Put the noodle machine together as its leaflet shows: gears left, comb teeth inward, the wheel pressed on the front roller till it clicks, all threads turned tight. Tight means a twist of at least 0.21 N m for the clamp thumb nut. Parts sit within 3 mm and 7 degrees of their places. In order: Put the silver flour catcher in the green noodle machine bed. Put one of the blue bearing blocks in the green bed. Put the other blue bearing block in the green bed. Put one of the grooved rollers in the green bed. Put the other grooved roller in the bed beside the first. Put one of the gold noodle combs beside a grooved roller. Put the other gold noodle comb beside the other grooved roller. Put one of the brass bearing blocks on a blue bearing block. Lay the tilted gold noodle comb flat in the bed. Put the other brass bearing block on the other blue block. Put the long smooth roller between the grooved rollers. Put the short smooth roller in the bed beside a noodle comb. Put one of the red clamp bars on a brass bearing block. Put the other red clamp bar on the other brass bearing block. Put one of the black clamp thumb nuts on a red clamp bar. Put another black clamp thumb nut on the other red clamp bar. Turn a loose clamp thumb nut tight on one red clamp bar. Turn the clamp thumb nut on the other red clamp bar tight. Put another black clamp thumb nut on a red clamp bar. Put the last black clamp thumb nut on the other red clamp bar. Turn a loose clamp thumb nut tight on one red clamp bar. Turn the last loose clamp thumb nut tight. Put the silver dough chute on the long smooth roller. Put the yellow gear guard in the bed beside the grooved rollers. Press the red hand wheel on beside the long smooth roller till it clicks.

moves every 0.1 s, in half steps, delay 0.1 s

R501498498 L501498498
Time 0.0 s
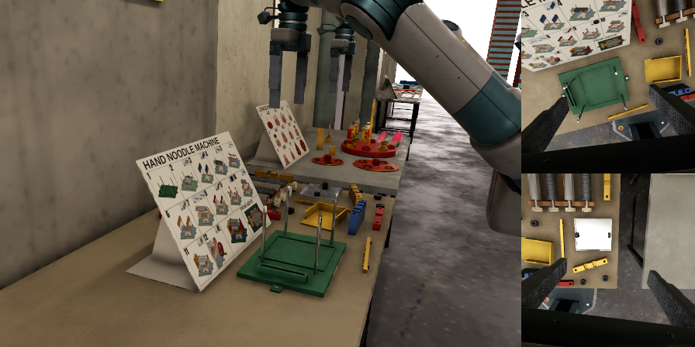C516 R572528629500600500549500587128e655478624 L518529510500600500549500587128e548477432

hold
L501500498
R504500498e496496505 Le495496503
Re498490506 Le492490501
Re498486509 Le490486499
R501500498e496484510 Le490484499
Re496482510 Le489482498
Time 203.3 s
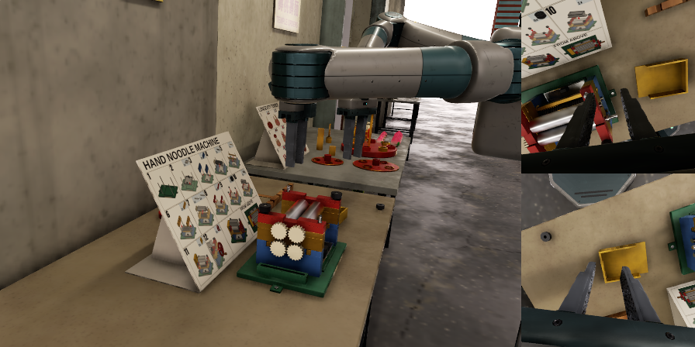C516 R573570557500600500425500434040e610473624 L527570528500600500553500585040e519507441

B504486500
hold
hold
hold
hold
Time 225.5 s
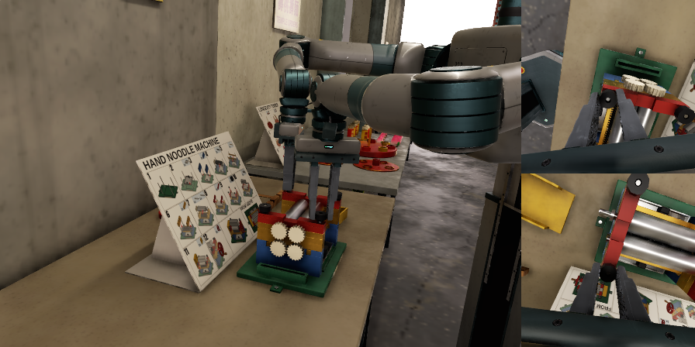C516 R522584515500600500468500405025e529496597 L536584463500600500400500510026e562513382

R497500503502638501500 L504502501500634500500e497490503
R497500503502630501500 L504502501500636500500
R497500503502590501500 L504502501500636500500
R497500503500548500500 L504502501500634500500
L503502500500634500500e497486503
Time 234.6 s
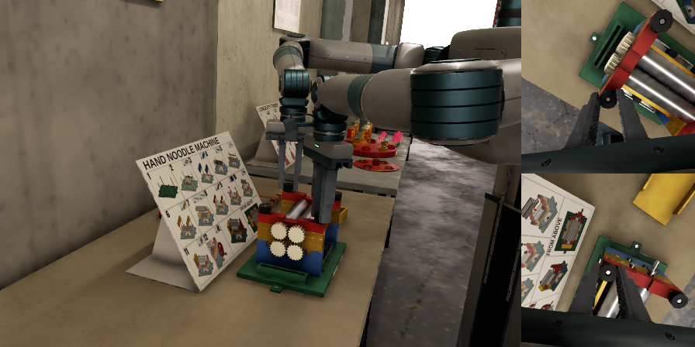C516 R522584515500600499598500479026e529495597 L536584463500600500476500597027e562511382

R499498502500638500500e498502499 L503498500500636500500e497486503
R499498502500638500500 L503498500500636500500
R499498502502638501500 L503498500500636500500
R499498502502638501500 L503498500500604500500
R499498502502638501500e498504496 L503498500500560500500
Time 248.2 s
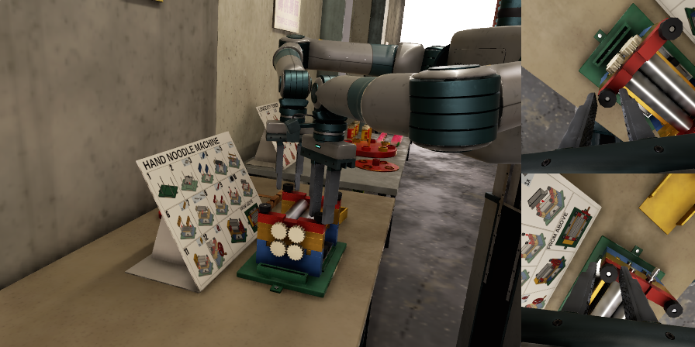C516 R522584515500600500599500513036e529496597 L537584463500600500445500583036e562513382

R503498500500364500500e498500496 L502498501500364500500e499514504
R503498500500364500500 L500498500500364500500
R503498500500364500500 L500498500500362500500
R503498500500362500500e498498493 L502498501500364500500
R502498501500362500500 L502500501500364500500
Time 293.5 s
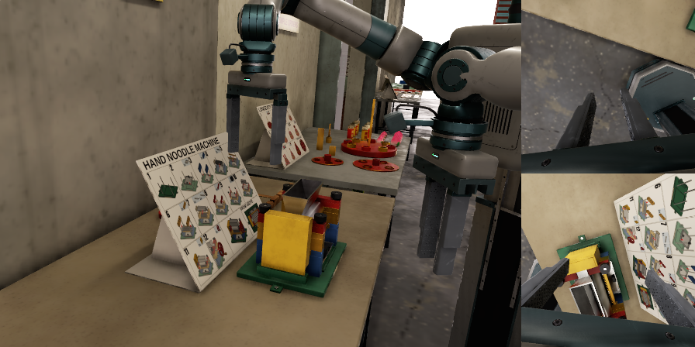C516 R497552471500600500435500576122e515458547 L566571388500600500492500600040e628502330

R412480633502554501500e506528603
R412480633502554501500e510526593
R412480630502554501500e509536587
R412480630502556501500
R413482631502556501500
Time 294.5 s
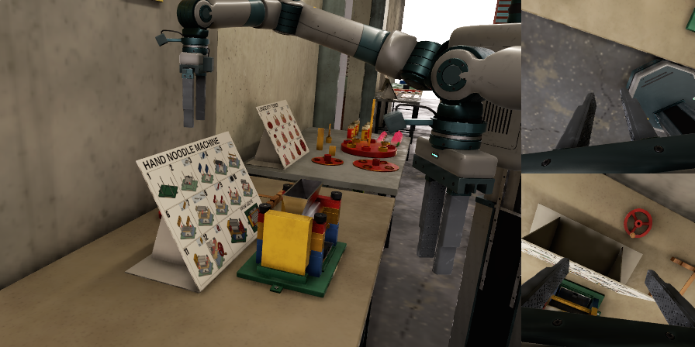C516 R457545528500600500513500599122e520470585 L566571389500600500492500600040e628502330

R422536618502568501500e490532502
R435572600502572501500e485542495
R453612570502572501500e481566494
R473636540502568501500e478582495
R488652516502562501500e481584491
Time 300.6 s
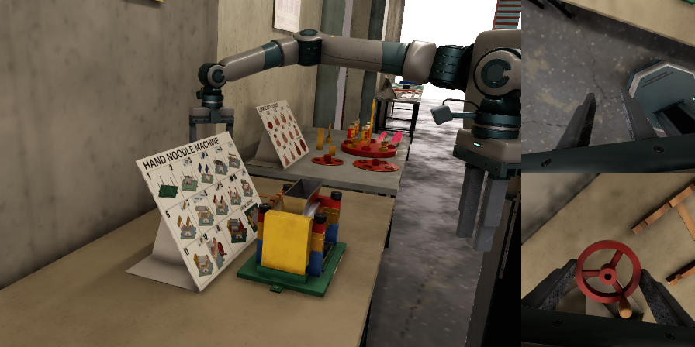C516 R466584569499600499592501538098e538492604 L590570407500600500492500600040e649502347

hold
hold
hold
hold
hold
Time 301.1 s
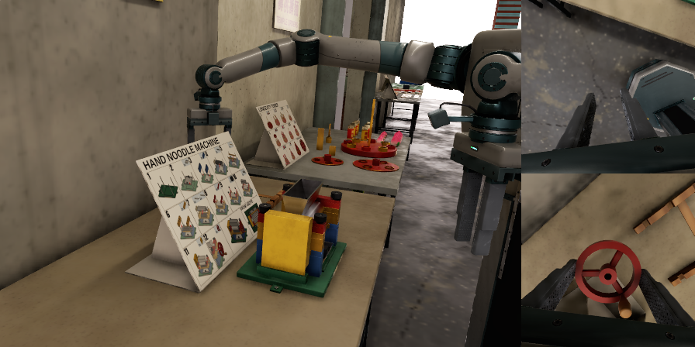C516 R464584568500600500592500538098e539492604 L589571406500600500492500600040e650502347

hold
hold
hold
hold
hold
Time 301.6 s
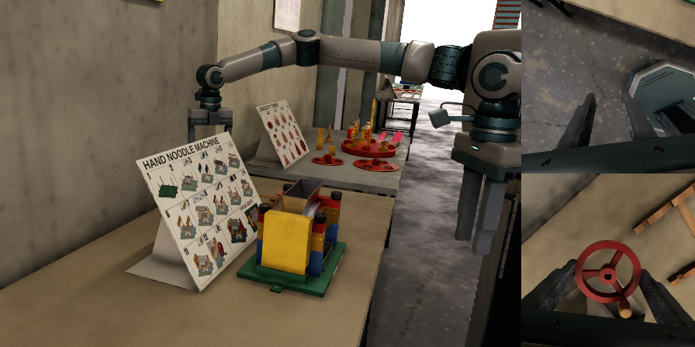C516 R464584568500600500592500538098e539492604 L589571406500600500492500600040e650502347

hold
R530496508492504503500
R559494517483508507500
R597490531474514509500
R623486538465518510500
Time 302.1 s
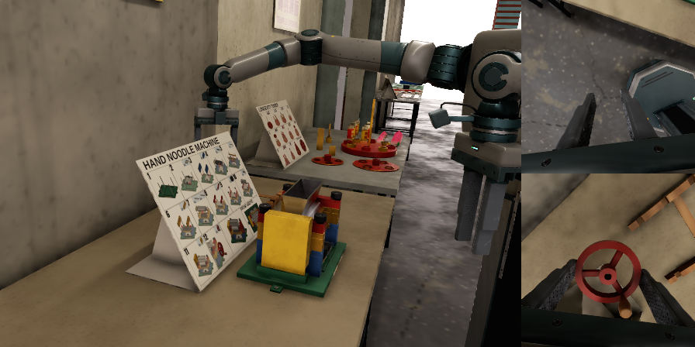C516 R470584570497600495593505535098e542491611 L589571406500600500492500600040e650502347

R640484539460520510500e639526667
R646484533455520509500e656540659
R647482519451520508500
R646482502448522508500
R646478478444522507500
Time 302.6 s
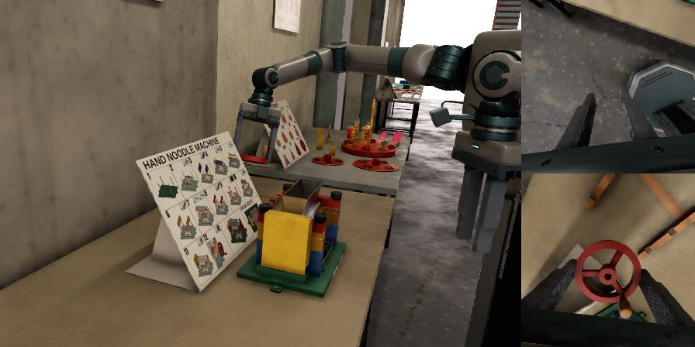C516 R500581577486593466596521517098e573498646 L589570407500600500492500600040e650502347

R644476455442522506500
R635474429441522504500
R625474407442520503500e620546535
R608474384443518501500e572522517
R592474376445514500500e528492508
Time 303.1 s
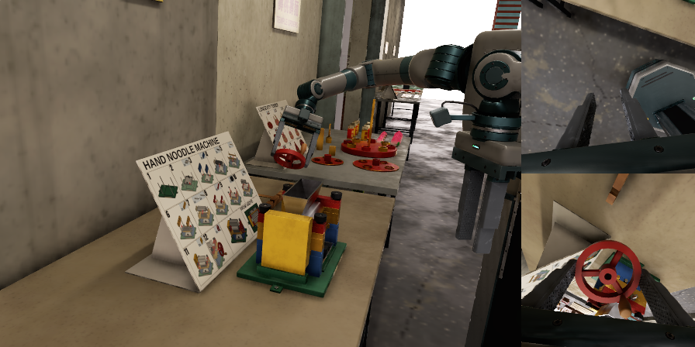C516 R529577565473571435596527490098e608512663 L589571407500600500492500600040e650502347

R568480390456510499500e490476499
R547486411466508500500
R534492427473506501500
R531494434476506500500
R532500430470504498500
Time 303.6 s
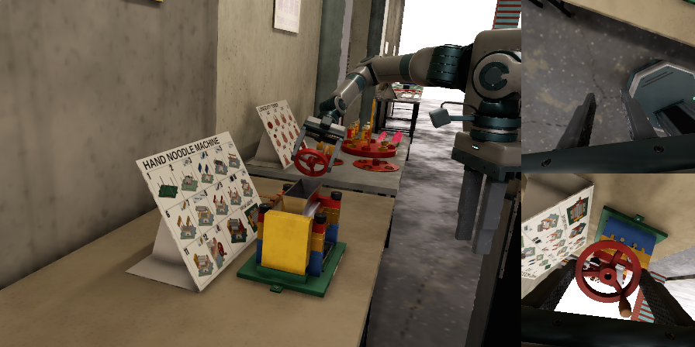C516 R541574543467550420594522475098e608509663 L589571406500600500492500600040e650502347

R534512424463504497500
R535528419457506497500
R530546428454506498500e344516421
R522562447453506496500e335536403
R516574463450504497500
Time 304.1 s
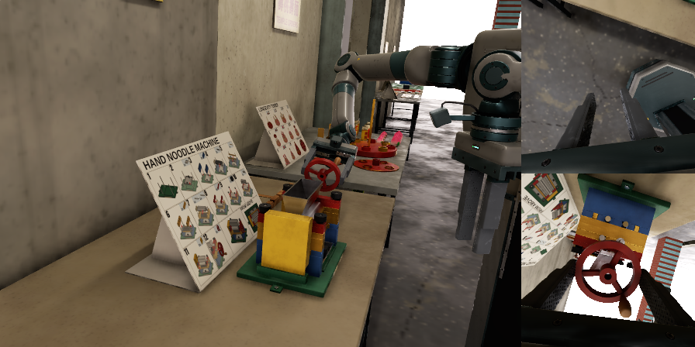C516 R547580528464525410593512466098e587508655 L589571406500600500492500600040e650502347

R510570467456502496500e377588391
R500556460466502497500e420592412
R493534462477502499500e460574445
hold
hold
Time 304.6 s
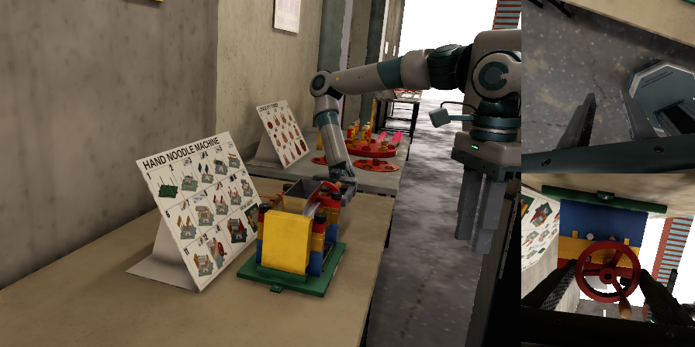C516 R547593520463501407593500463097e563524635 L589571406500600500492500600040e650502347

hold
hold
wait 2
R501498498
R500500494
R498500490501500498500e502504501
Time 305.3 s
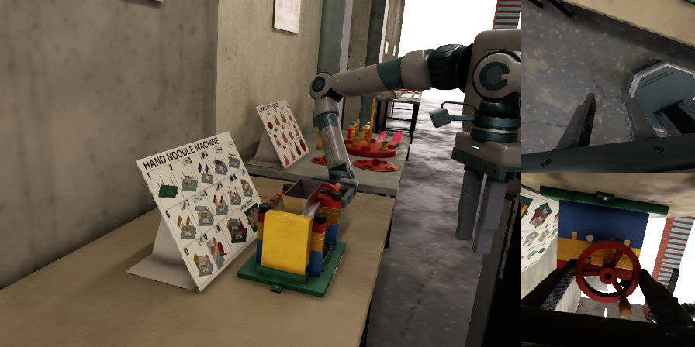C516 R547593519463500407593500463097e562526634 L589571406500600500492500600040e650502347

R496500489e504508501
R496498489e507510504
R498498487e503510500
R498498487e501510498
R496498486e501510498
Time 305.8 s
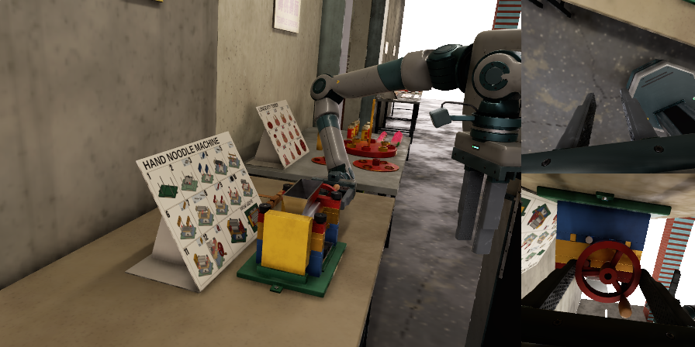C516 R545593517463501407593499463097e563528634 L589571407500600500492500600040e650502347

R496498486e501510498
R496498486
R498498487
R498498487
R498498487
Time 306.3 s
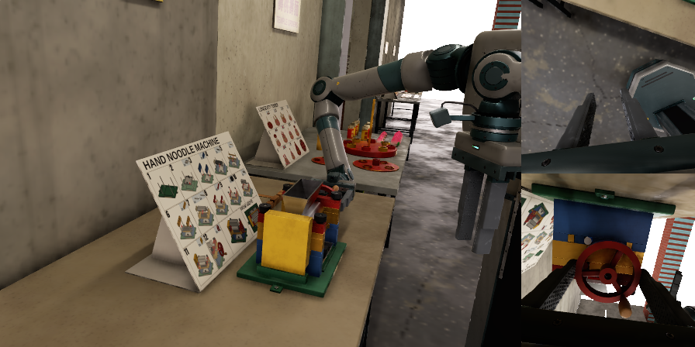C516 R544593514463501407593499463097e563530633 L589571406500600500492500600040e650502347

R498498487
R496498486
R496498483
R493498481
R491498477502500501500
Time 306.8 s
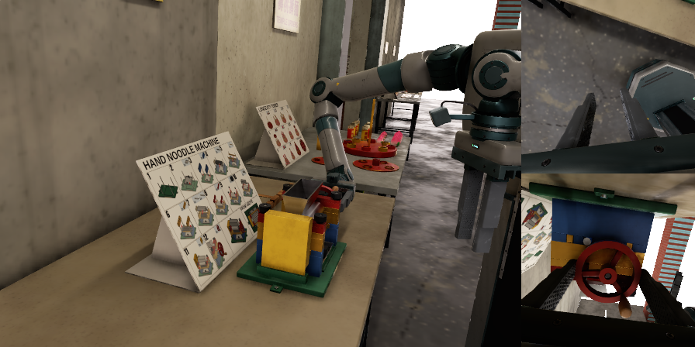C516 R544593513463501407593499463097e562530632 L589570407500600500492500600040e650502347

R489496472
hold
hold
R493496481
hold
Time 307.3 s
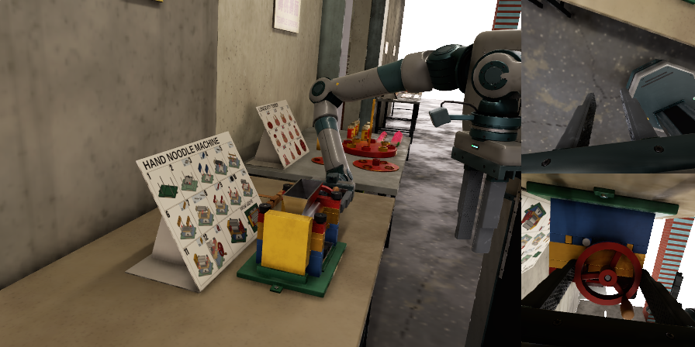C516 R543593511464502407593499464097e562531632 L589571407500600500492500600040e650502348

R494496482
R496496483
R498496490
R500496497
R503496503
R503496508499500502500
R506496508
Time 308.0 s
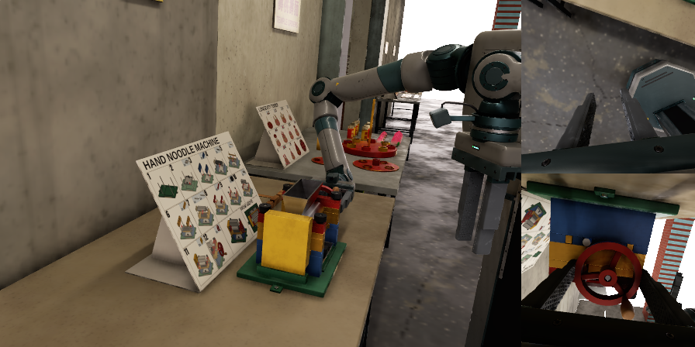C516 R543593511464502407593500464096e562531632 L589571406500600500492500600040e650502347

hold
hold
hold
R503498500500500500500
hold
hold
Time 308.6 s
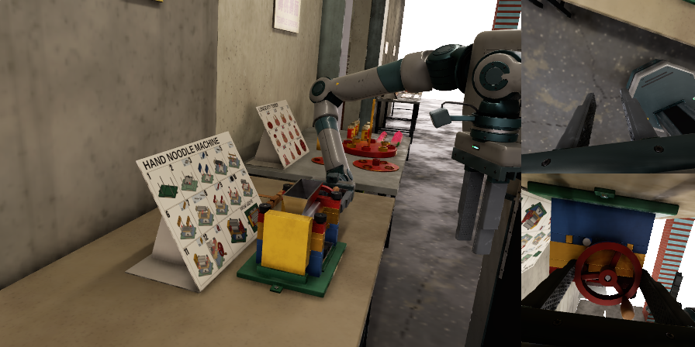C516 R544593512463501407593500463096e562531632 L589571406500600500492500600040e650502347

R503498503
hold
R503498500
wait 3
R503498500500500500524
hold
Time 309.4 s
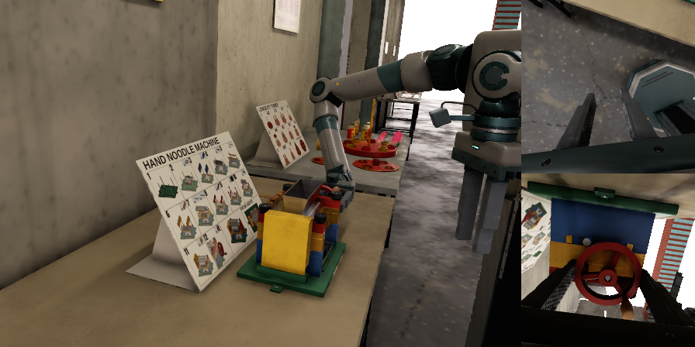C516 R544593512463501407593500463096e562531632 L589571407500600500492500600040e650502347

hold
hold
R503498508
R511498528
R521492550503500500500e537480543
R525476563515500495500e562448572
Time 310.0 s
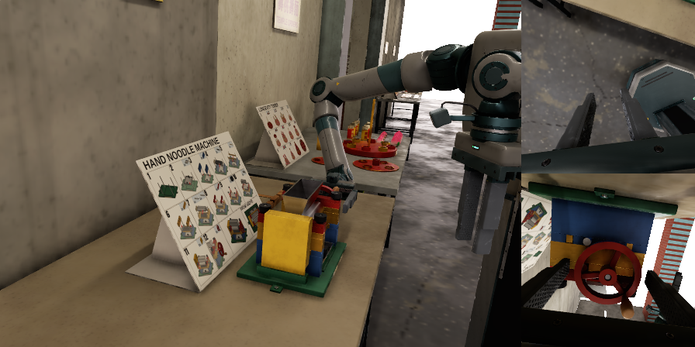C516 R544593513463501407593500463120e563530633 L589571406500600500492500600040e650502347

R531462574532500488500
R540460595547500482500
R546468606551498481500
R539478589543498484500
R526486562530498489500
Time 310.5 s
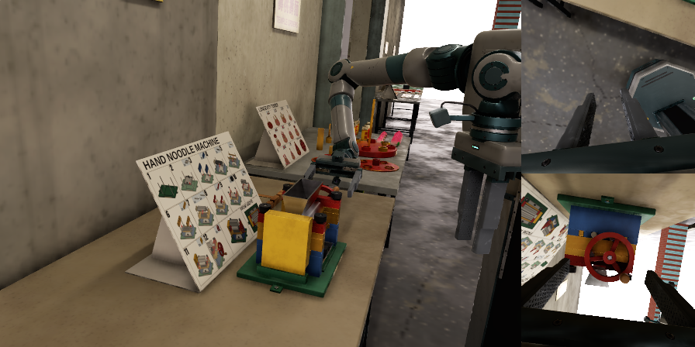C516 R551588531464527410593500463120e584512653 L589571407500600500492500600040e650502347

R514490541521500491500
R508492536517500493500
R510492538517500493500
R511492539518500494500
R513492537517500493500
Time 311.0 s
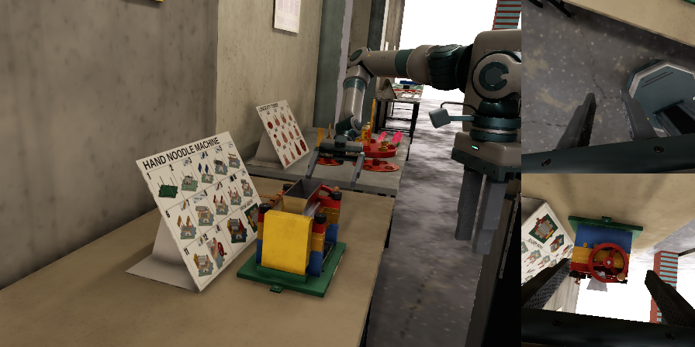C516 R554585542467545417593500463120e601503661 L589571406500600500492500600040e650502347

R512490535517500493500
R508492531515500495500
R505492528515500495500
R503494527515502495500e458418482 Le498494499
R503496527515502495500e470432482 Le500512500
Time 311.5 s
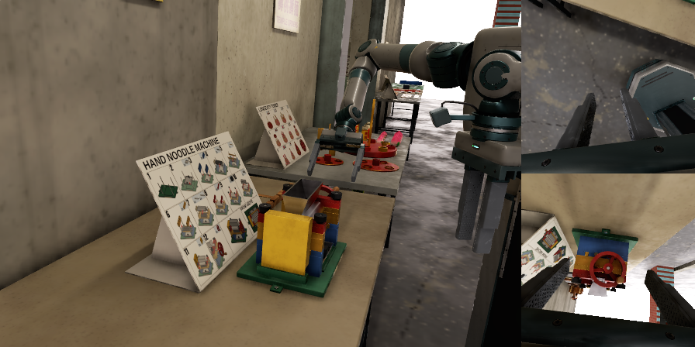C516 R556584550470556422593499464120e606494662 L589570406500600500492500600040e650501347

R504494530517502496500e482432482
R504484532517500496500e484422478
R507480532517498496500e483418477
R505486528515498495500e480430477
R503492527512500495500
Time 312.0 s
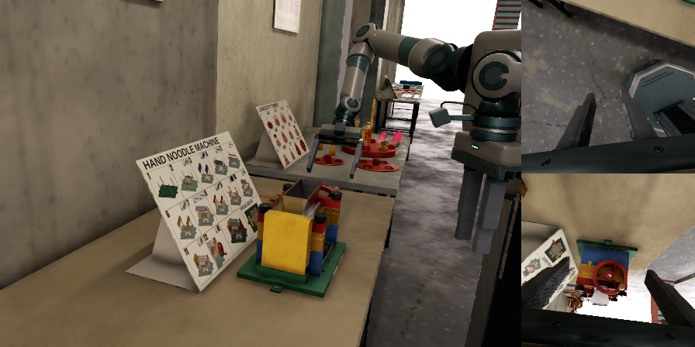C516 R557583556472565429593500463120e602480659 L589571407500600500492500600040e650503347

R502492528512500495500
R502490544519500493500
R496484566530500489500
R492480583539500486500
R485476598547500482500
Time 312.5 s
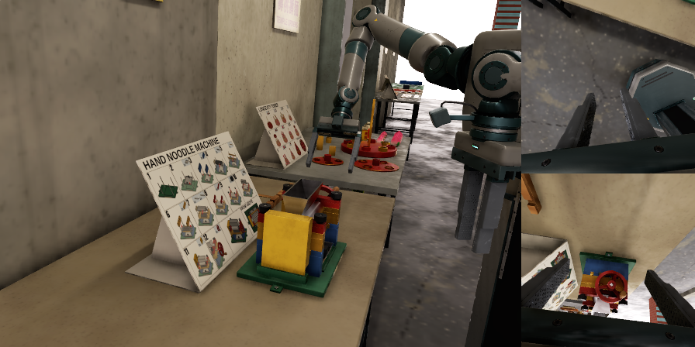C516 R556581565476575439593500463120e598464653 L589571407500600500492500600040e650503347

R473470617555500479500
R457464632563500475500
R445462635565500474500e436390360
R441462623561500476500e445432389
R443466606551500481500e458468429
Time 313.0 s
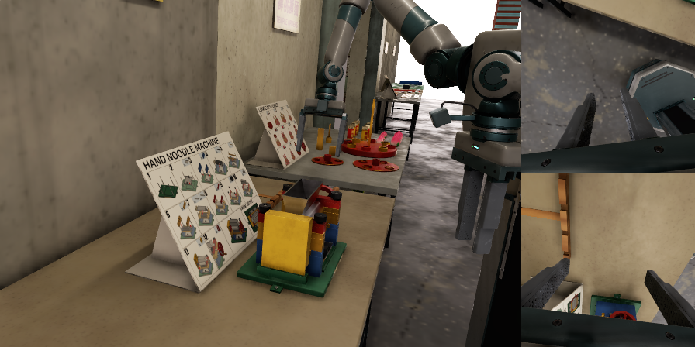C516 R549575590490596474593500463120e588434627 L589571406500600500492500600040e650503347

R456474581537500487500e470486458
R476484546522500493500e480496477
R493492520510500498500e488498487
Re492500493
hold
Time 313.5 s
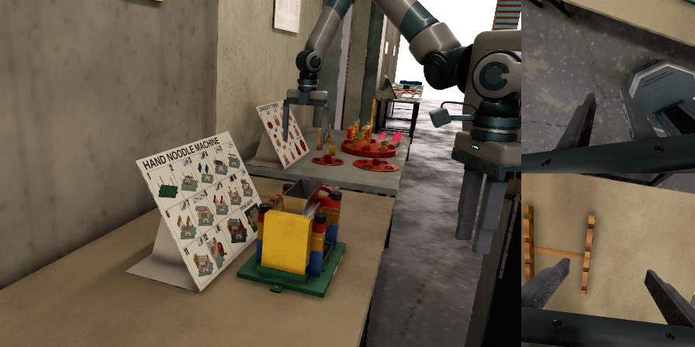C516 R541570606501600500593499463120e582430618 L589571407500600500492500600040e650503347

hold
hold
hold
hold
hold
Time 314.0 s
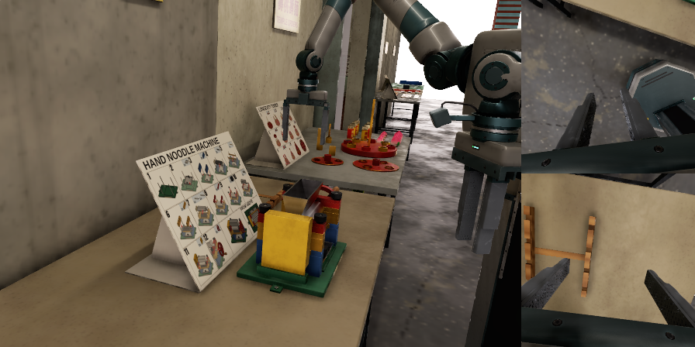C516 R541570606500600500593500464120e582429618 L589571406500600500492500600040e650503347

hold
hold
hold
hold
hold
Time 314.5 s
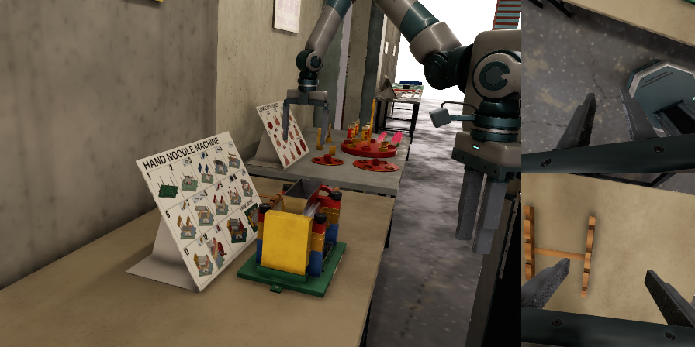C516 R541570606500600500593500464120e582429618 L589571406500600500492500600040e650503347

done
